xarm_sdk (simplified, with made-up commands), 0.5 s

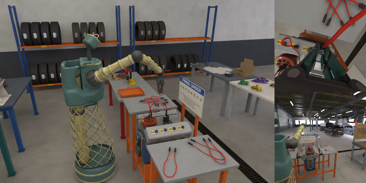R 839 -191 240, -2 -12 -99, 100 -2 -2, 15. Base. Camera -28 -2282 1128, 25 90 -37, 96 -27 -1
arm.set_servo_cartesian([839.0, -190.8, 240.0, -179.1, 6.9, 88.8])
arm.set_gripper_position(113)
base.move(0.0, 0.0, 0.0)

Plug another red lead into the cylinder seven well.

arm.set_servo_cartesian([866.9, -270.1, 175.0, -180.1, 3.5, 89.8])
arm.set_gripper_position(1)
